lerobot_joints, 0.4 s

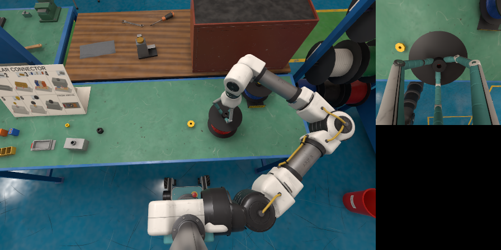R joints 101 56 -86 110 -84 100 -8, 458 -212 163, -1 -4 -100, -46 -89 4, 32, tips 0 -20 197, 21 10 198, -21 11 198. Torso joints 305. Base. Camera 95 -12 984, 36 -1 -93, -5 -100 -1
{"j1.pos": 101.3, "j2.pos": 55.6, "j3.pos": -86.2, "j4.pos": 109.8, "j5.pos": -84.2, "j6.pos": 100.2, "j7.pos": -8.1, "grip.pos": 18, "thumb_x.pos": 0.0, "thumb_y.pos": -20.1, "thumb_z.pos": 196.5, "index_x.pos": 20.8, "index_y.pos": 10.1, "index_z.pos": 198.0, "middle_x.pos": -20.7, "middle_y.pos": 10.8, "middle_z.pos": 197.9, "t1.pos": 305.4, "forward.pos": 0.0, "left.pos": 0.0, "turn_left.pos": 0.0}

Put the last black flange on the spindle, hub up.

{"j1.pos": 101.1, "j2.pos": 56.2, "j3.pos": -86.3, "j4.pos": 109.5, "j5.pos": -84.4, "j6.pos": 100.5, "j7.pos": -9.2, "grip.pos": 9, "thumb_x.pos": 0.0, "thumb_y.pos": 7.2, "thumb_z.pos": 186.5, "index_x.pos": -19.5, "index_y.pos": -14.2, "index_z.pos": 177.1, "middle_x.pos": 20.1, "middle_y.pos": -14.9, "middle_z.pos": 176.1, "t1.pos": 305.5, "forward.pos": 0.0, "left.pos": 0.1, "turn_left.pos": 0.0}
